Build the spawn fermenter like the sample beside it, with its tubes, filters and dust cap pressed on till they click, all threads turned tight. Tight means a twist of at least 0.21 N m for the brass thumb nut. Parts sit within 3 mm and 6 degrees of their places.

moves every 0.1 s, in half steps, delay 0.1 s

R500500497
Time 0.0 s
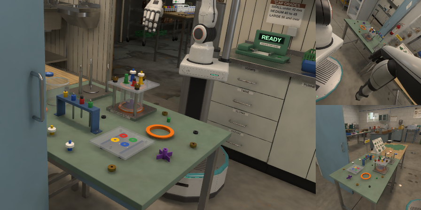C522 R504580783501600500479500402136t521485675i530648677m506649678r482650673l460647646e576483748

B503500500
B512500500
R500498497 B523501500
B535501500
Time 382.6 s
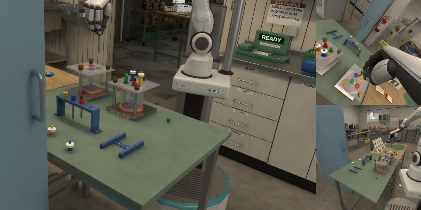C522 R434571649499600498455498411008t521550677i535580678m509578678r485561580l469560572e546485669

R501528501
hold
R501500499
hold
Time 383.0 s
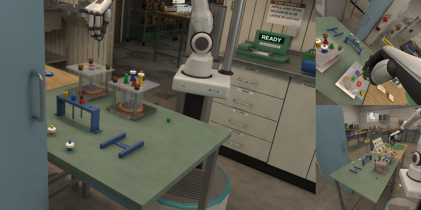C522 R434577650499600499455499411008t521550677i535580678m509578678r485561580l469560572e544486670

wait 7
R501498499
hold
hold
R503500497
R503504497
R506506497501500501500
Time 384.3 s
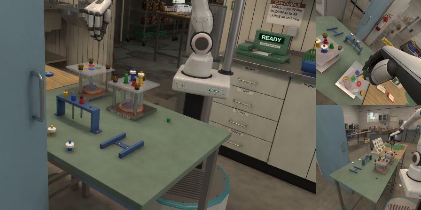C522 R434577650499600499455499411008t521550677i535580678m509578678r485561580l469560572e544486670

R504508499
R504508499
R501510499
R501508499
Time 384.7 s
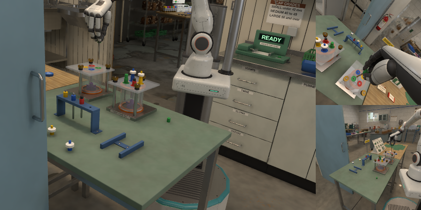C522 R435580650499600500455499411008t521550677i535580678m509578678r485561580l469560572e544486670

R501508499
R503508500
R503510500
R503510500t503515495m499493496
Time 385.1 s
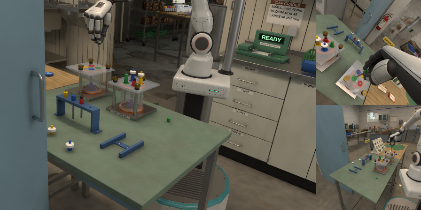C522 R435582650499600500455499411008t521550677i535580678m509578678r485561580l469560572e544486670

R501510499
R501508499
R501508499
R503508500
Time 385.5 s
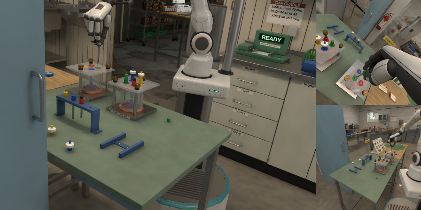C522 R435584650499600500455499411008t522550677i535580678m508578677r485561580l469560572e543486670

R503510500
R501508499
R501508499
R501510499i497490497m500495498
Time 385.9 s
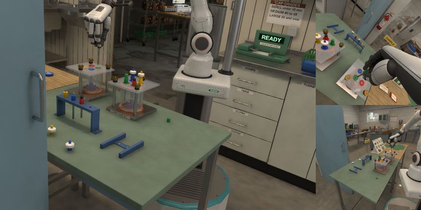C522 R435586650499600500455499411008t522550677i535580678m508578677r485561580l469560572e542486670

R503510500
R503510500
R503508500
R501508499
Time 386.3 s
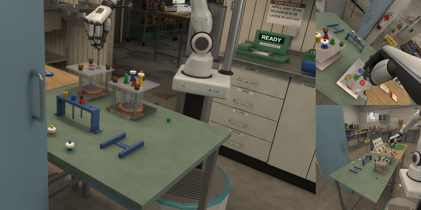C522 R435589650499600500455499411008t522550676i534580679m509578677r485561580l469560572e542487670

R501506499
R501504499
hold
R501500499
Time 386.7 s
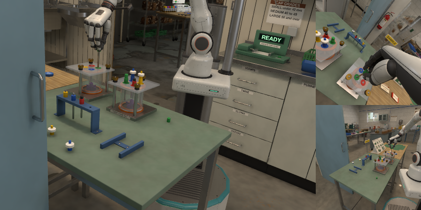C522 R435590650499600500455499411008t522550676i534580679m509578677r485561580l469560572e541487670

R501502499
R503504500
R501498499
R501498499
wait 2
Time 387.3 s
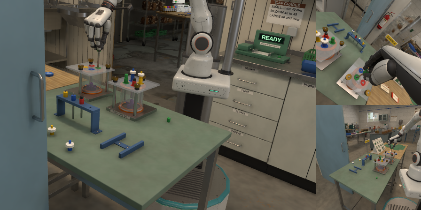C522 R435590649499600500455499411008t522550676i534580679m509578677r485561580l469560572e541487670

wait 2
R503482500
R503466500t501515496i497488496
R503456500
R503458500
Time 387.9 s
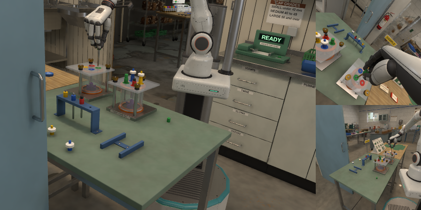C522 R435586650499600500455499411008t521550677i534580679m509578677r485561580l469560572e543486670

R501458499
R501462499
R501478499
hold
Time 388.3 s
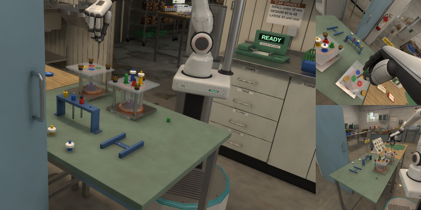C522 R435577650499600500455499411008t521550677i534580679m509578677r485561580l469560572e545486669

hold
hold
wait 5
R503500500499500499500
R501504501496500496500
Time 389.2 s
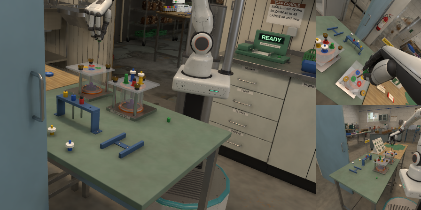C522 R435577650499600500455499411008t521550677i534580679m509578677r485561580l469560572e545486670

R500508503495500494500
R501510501
R503508500
R503508500
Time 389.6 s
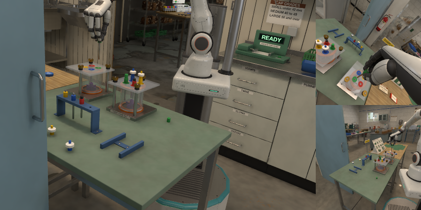C522 R435579650502600497455498411008t521550677i534580679m509578677r485561580l469560572e542486670

R501508499
R501510499
R503510497
R501508499
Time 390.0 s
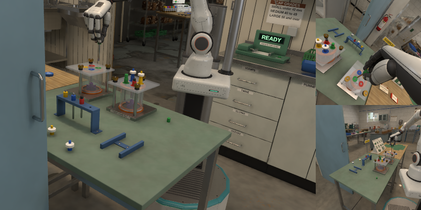C522 R435582650502600497455498411008t521550677i534580679m509578677r485561580l469560572e542486670

R501508499
R503508500
R503510500
R503508500
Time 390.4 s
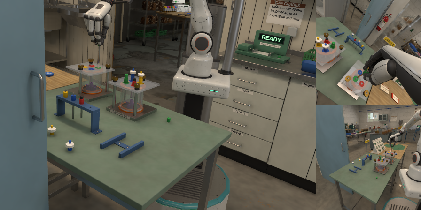C522 R435583650502600497455498411008t521550677i534580679m509578677r485561580l469560572e541487670

R501510499
R501508499
R501510499m500496498
R501508499
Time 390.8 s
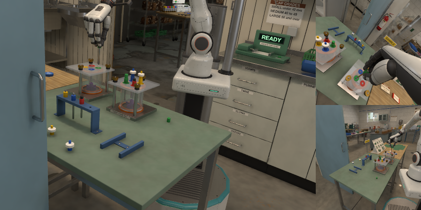C522 R435586650502600497455498411008t521550677i534580679m509578677r485561580l469560572e540487670

R503508500
R503508500
R503510500
R501508499
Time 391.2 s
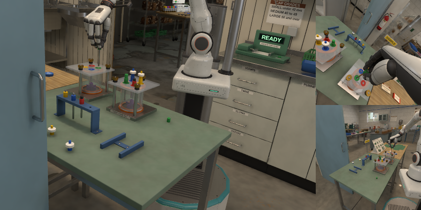C522 R435588650502600497455498411008t521550677i534580679m509578678r485561580l469560572e540487671

R501506499
R501504499
hold
R501502499
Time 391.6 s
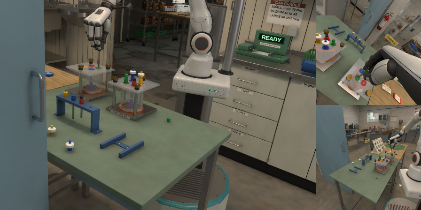C522 R435590650502600497455498411008t521550677i534580679m509578678r485561580l469560572e539487671

hold
R503502500
R503504500
R501506499
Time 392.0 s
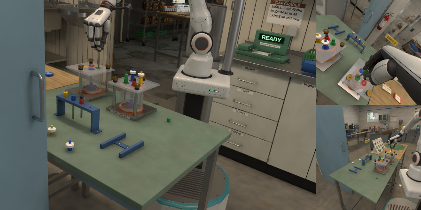C522 R435590650502600497455498411008t521550677i534580679m509578678r485561580l469560572e539487671

R501506499
hold
hold
hold
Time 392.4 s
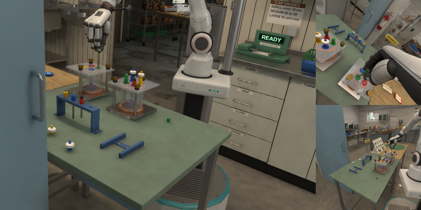C522 R435592650502600497455498411008t521550677i534580679m509578678r485561580l469560572e539487671

R501504499
R501526499t503524491i497484493m499492496r500500501l501499501
R501548499t505536485i496478490m499486493
R501558499t505536485
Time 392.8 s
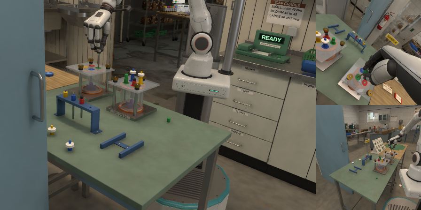C522 R435594650502600497455498411007t521550677i534580679m509578677r485561580l469559573e538488671

R501558499i494478490m499485493r500501499l500500499
R503556500
R503550500
R503536500
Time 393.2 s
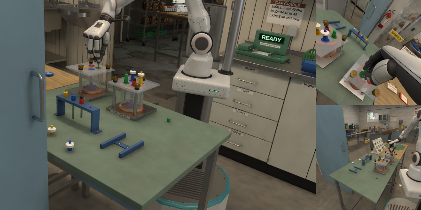C522 R435607650502600497455498411005t520552676i533580678m508577677r486561580l469559572e532490672

R501528499
R501522499
R501528499
R503528500t506536485i497480492m500485492
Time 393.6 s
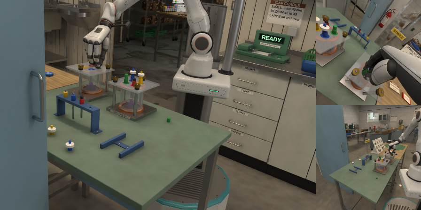C522 R435612650502600496455498411005t520552676i533580678m507576677r486561580l469559572e529491672

hold
R501526499
R503524497
R503510497
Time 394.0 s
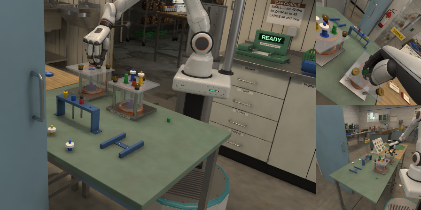C522 R435613650501600496454497411005t521552676i535579678m508576677r486561580l469559572e529491672

R503498497
R503496497
R503496497
hold
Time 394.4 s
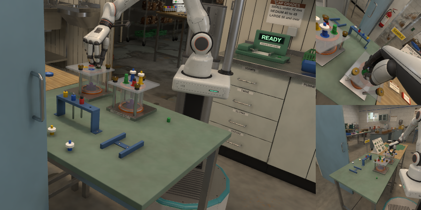C522 R435612650502600497455498411005t521552676i535579678m508576677r486561580l469559572e529491672

hold
Rt502519494i497490497m500492496
R503494497t501500500i500499500m500499500
Rt500499500i500501500m500501500
R503494497t500499500i500501500m500501500
Rt500499499i500502499m500502499
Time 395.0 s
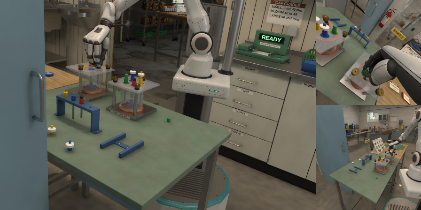C522 R435612650502600497455498411009t520549676i536581679m508578678r486561580l469559572e530491672

R503494497t500498499i500502499m500503499
Rt501493500i500509499m500511500r500497504l501498504
Ri498508500m501512500r500496505
Rt501497501i498505501m501508501r500497509l501497505
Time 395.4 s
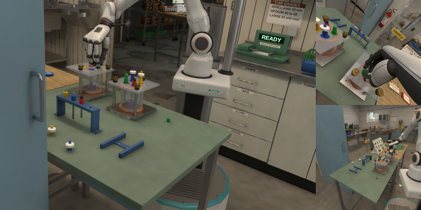C522 R435611650502600497455498411024t521543676i535589678m508588677r486558583l469557575e530491672

Ri499500500m501502500r500499507l501499506
R500486500t500499500i500501500m500501501r500500506
R501466499r500500503l500500504
R503444494r500500503
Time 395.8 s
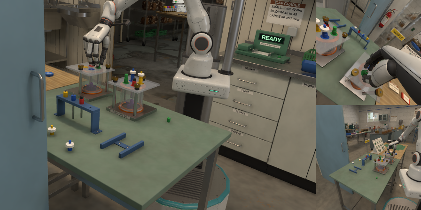C522 R435608650502600497455498411028t521542676i534591678m509591678r486557591l469556581e531490672

R503430486l501500503
R503436465r500500502
R501452434501502499500
R501478409
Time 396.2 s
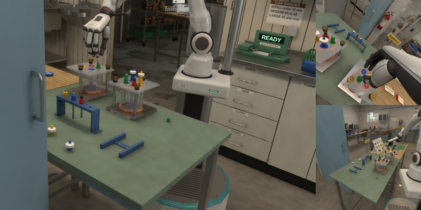C522 R435595642502600497454499411028t521542676i534591678m509591678r486557594l470556584e538488669

R502502401500502500500
R503518400500504503500
R504520398
R504520398500502503500
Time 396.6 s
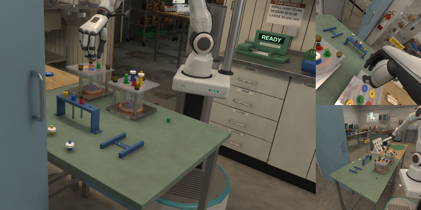C522 R435597620502600499452500412028t521542676i534591678m509591678r486557594l470556584e538488664

R502520398499502501500
R502520398499504501500
R503522400
R503520400500502503500
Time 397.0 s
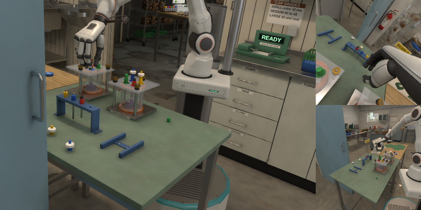C522 R435602598502600500451501413028t521542676i534591678m509591678r486557594l470556584e534490657

R503520400500502503500
R503520400498504504500
R502520401
R502520401500502503500
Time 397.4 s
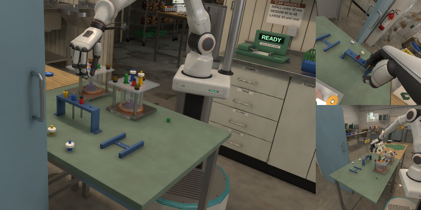C522 R435607577501600501449501414028t521542676i534591678m509591678r486557594l470556584e529493649

R503520400499502501500
R501520407497502503500
R502516422498502504500
R501510448
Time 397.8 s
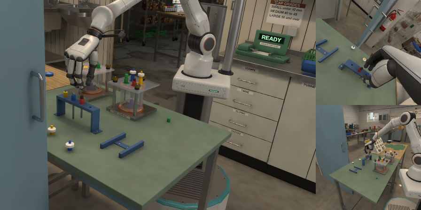C522 R435611557500600501448501415028t521542676i534591678m509591678r486557594l470556584e524498639

R501502477499502501500
R500500497
hold
hold
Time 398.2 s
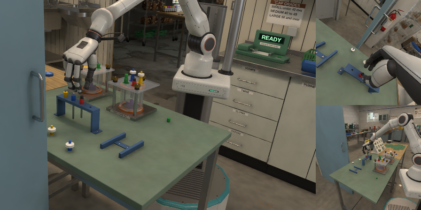C522 R435612553500600501447501415028t521542676i534591678m509591678r486557594l470556584e524499637

R503498503
hold
hold
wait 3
R503498503
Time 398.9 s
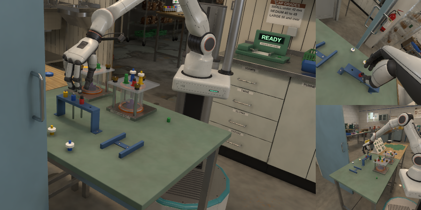C522 R435612554500600501447501415028t521542676i534591678m509591678r486557594l470556584e524499637

R501496504
hold
hold
hold
R501522501
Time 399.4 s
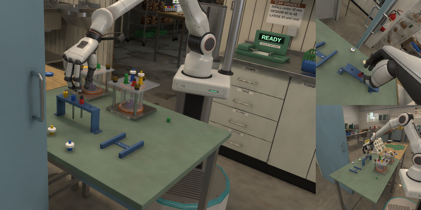C522 R435611554500600501447501415028t521542676i534591678m509591678r486557594l470556584e524499637

R501546501
R501554501
R501542501
R501528501
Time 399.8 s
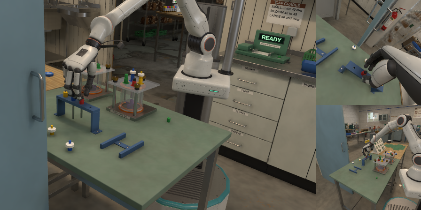C522 R435621554500600501447501415028t521542676i534591678m509591678r486557594l470556584e521502635

R503518503
R501508501
hold
hold
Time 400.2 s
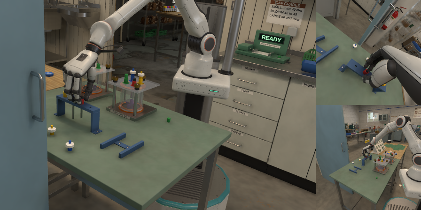C522 R435624554500600501447501415028t521542676i534591678m509591678r486557594l470556584e520503634

hold
Rt500504500i499494500m500494500
hold
Rt500504501i500494500m500494500
Rt500504501i500494500m500494500
Rt500504500i500494500m500494500
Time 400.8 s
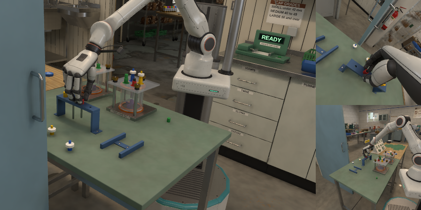C522 R435624554500600501447501415019t521545677i533585678m509585678r486557594l470556584e520503635

Rt500507500i500494500m500494500
Rt500502499i500499499m500494499
Rm500497499
Rt501508497i499494498m500497498r500500499l500500499
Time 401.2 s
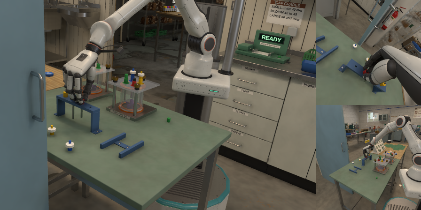C522 R435624554500600501447501415011t521548677i534581678m509578679r486557594l470556584e520503635

Rt501514497i499492499m500496498r500500496l500500496
Rt501514497m500496498l501500496
Ri498492498m500495498r500500496l501501496
Rr500500496l501501496
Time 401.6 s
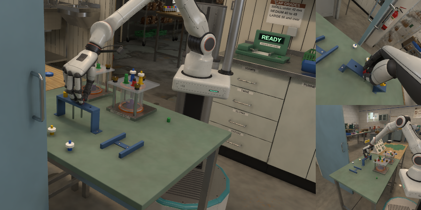C522 R435624554500600501447501415009t522550677i535580679m509579678r486557590l470556581e520503635

Ri498492497r500500496
Rr500501496l500501497
R504484502r500501496l500501497
R504458502
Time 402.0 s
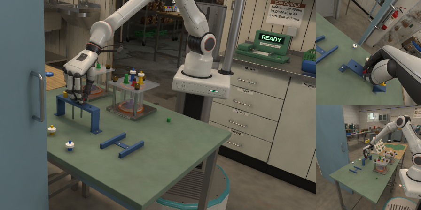C522 R435624554500600501447501415009t521550677i534580679m509579678r486557585l470557576e520503635

R501436501t501513496r499501496l500501497
R501430501
R501434501t501512496r499502498l500501498
R503434503500498500500r500502498l500501499
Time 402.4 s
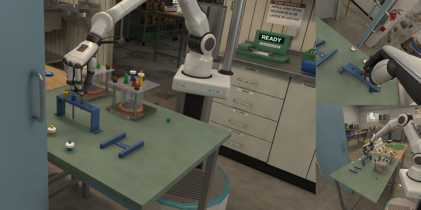C522 R435611554500600501447500415008t521550677i534580679m509579678r486558581l469559573e525499638

R500438521
R498446551500502500500r500502499
R492460578t501513496
R492474594
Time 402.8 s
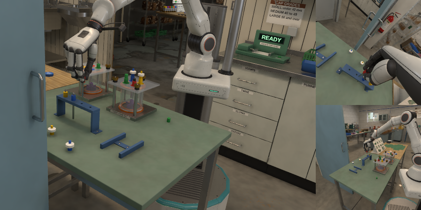C522 R435599561499600500447500415009t521549677i534580679m509578678r486561580l469560572e530494644

R491482600501502499500t502514496i498492497m499494497
R493484602t502516496i498491497m499493497
R493484602500502500500t502517495
R491486603500502500500
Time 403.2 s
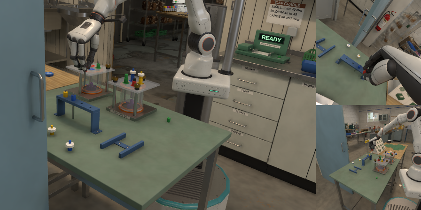C522 R432595582499600500446499416008t521550677i534580679m509578678r486561580l469560572e534490653

R491486603501502499500t502516495
R491486603501504499500
R491484600
R493484602
